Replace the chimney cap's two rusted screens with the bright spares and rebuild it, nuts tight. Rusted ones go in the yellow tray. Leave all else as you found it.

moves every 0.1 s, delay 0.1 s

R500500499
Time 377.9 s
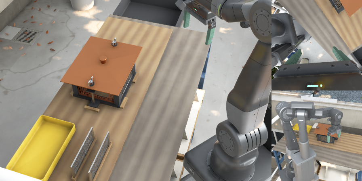C547 R555694503500600500445500583110e581614417

R495500500500503500500
R488499503500507500460
R477499507500513500460
R467500511500519500460
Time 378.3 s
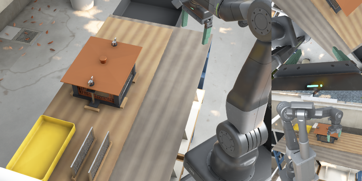C547 R551694504500600500451500587110e580614418

R461500513500524500460
R459500513500528500460
R459500513501529500462
R461500513501529501500
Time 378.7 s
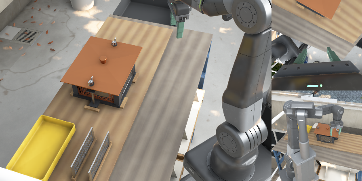C547 R534694510501600500487501599062e573615427

R462501512500530501500
R463501512500530501500
R463502512500529500500
R464502512500529500500
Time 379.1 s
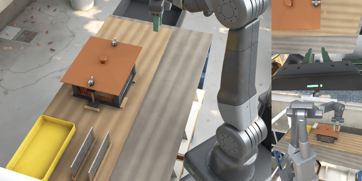C547 R518694516500600500531500595032e564618436

R463503512501530501500
R464504512501530501500
R463505512500530500500
R463506513500530500500
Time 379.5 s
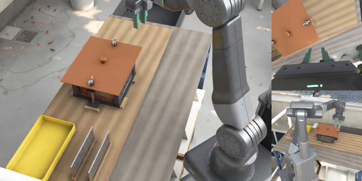C547 R502696522500600500569500573032e554622444

R462508513500529501500
R462510512501529501500
R463515512501528500500
R467519511500525500500
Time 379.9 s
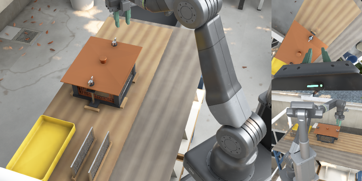C547 R485700528500600500593500537032e542630453

R476520508500520501500
R487518504500515501500
R495513501500509501500
R499511500500504500500
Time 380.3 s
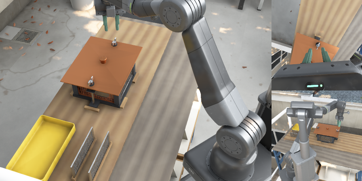C547 R476709531500600500600500510032e533637458

R500506499
R500502499
hold
hold
R501499499
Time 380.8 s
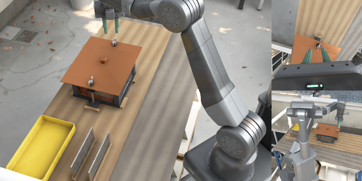C547 R476711531500600500600500508032e532637459

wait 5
R501499498
hold
hold
R501499499
hold
hold
hold
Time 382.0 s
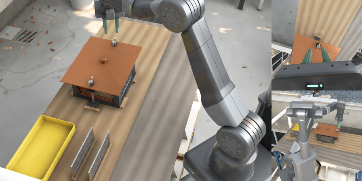C547 R476711531500600500600500508032e532637459

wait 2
R503505497501502500500
R505512496501504500500
R506517495500504500500
R505521496500503501500
R502520498
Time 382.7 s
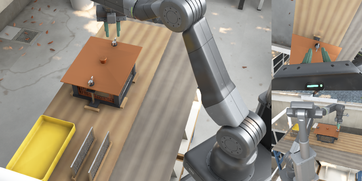C547 R477716530500600500600500504032e533636458

R501516499
R500512499
R501508499
hold
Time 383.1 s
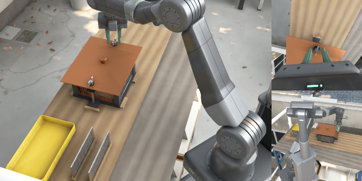C547 R478723529500600500600500502032e532637459

hold
R500499499500500500468
hold
hold
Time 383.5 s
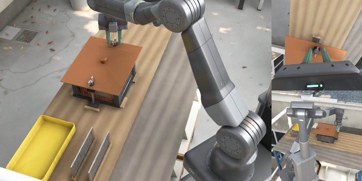C547 R478724529500600500600500503032e532637459

hold
hold
hold
R501499499500477500500
R501499499500454500500
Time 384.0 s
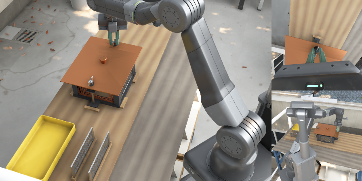C547 R478724529500600500600500503014e532637459

R501499499500445500500
R500499499500444500500
R500499499500444500500
R500499499500448500524
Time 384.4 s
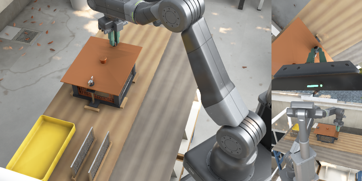C547 R478724529500600500572500570014e532637459

R500499499500467500500
R500499498500488500500
hold
R500500499
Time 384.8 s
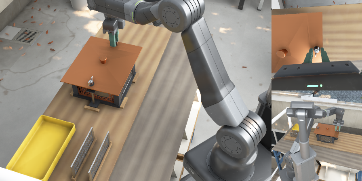C547 R478724529500600500529500596037e532637459

hold
R501499500
R501495500
R503492501
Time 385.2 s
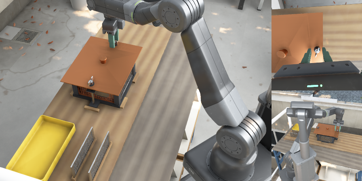C547 R478724529500600500529500596038e532638459

R513494502
R523497504
R521498511
R511499519
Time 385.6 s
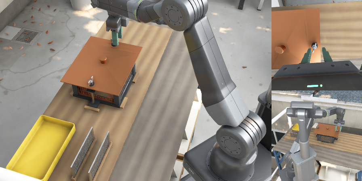C547 R483722531500600500529500596038e535636459

R496500522
R484500520
R475500510
R472499499
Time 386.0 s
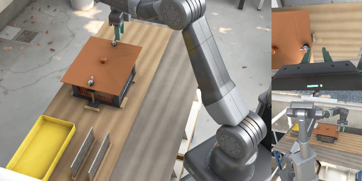C547 R482722539500600499529501596038e533640465

R479499486
R490499478
R504498476
R516499478
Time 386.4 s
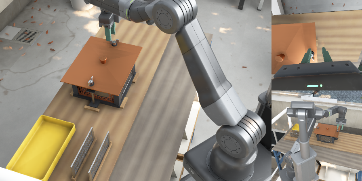C547 R474722536500600500529500596037e529642463

R526499488
R529499499
R522499512
R511499520
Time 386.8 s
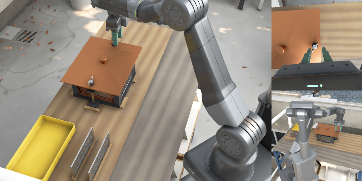C547 R483722530500600500529500596038e535635459

R496500522
R484500520
R475499510
R472499499
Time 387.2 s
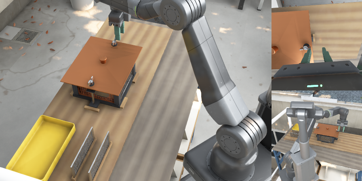C547 R482722539500600499529501596038e533640465

R479499486
R490499478
R505498476
R517499478
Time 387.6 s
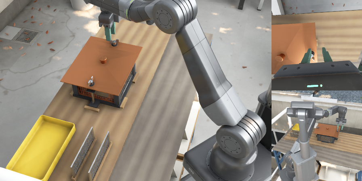C547 R474722536500600500529500596037e529642463

R526499488
R528499499
R521499512
R511499520
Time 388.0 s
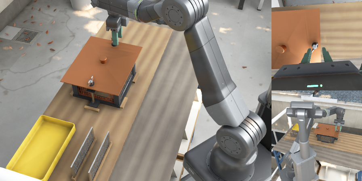C547 R483721530500600500529500596038e535635459

R497499522
R484499520
R475499510
R472500499
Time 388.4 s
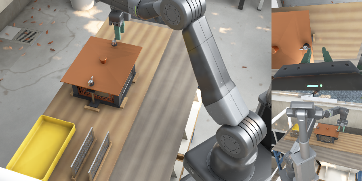C547 R482721539500600499529501596038e533640465

R479499486
R490499478
R505498476
R516499478
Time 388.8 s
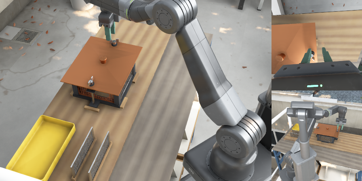C547 R474721536500600500529500596037e529642463

R525499488
R529499499
R522499512
R511499520
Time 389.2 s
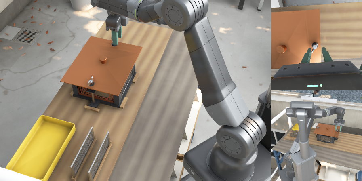C547 R483721530500600500529500596038e535635459

R496499522
R484499520
R476500510
R473500499
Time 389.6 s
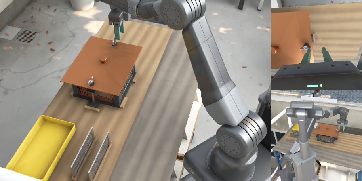C547 R482721539500600499529501596038e533640465

R478499486
R489499478
R504498476
R516499478500500501494
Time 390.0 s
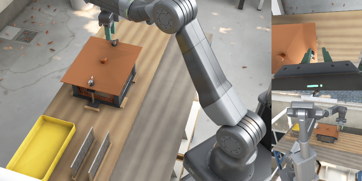C547 R474721536500600500529500596037e529642463

R518499487
R514499496500500500500
R502503499
R494507497
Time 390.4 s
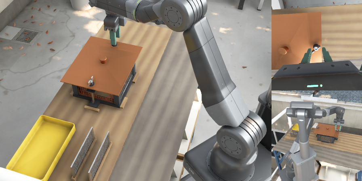C547 R480721530499600500529500596037e534636459

R493505497
R498501498
hold
R501499499500500500469
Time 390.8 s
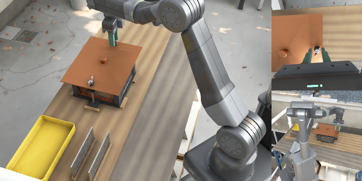C547 R478723529500600500529500596031e532637459

hold
hold
hold
hold
hold
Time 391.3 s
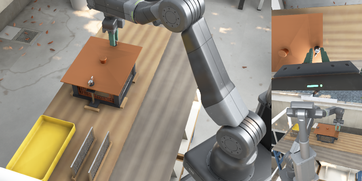C547 R478723529500600500529500596016e532637459

hold
R501497498
R501495498
hold
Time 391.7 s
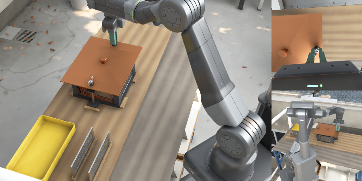C547 R478722530500600500529500596014e532637459

hold
hold
R502490498
R505483497500501500500
R519483495500504500500
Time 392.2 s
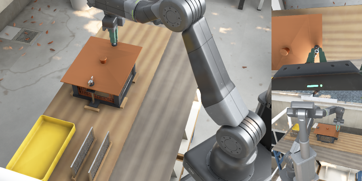C547 R478720529500600500529500596014e533637458

R534489493500506500500
R545495491500509500500
R551501490500510500500
R553507490500511500500
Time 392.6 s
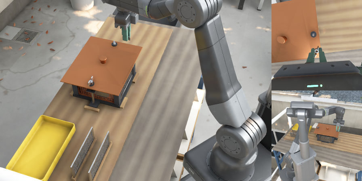C547 R493716526499600500539500592014e542630454

R553512490500512499500
R551519489500512499500
R548525490500512499500
R542532491500512500500
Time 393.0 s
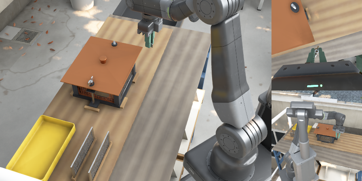C547 R516723522500600500555500584014e554624448

R535539492500512500500
R527545494500511500500
R520548496500511499500
R512543497500509499500
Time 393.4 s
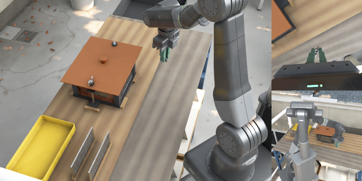C547 R530741520499600500569501573014e557624451

R506536497501507500500
R503526498501504500500
R501519499500502500500
R500512499
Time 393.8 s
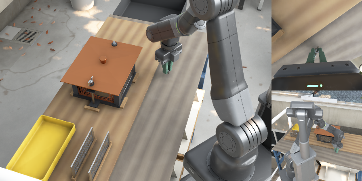C547 R533755519500600500575500566014e553628459

R500508499500501500518
hold
R500501499
hold
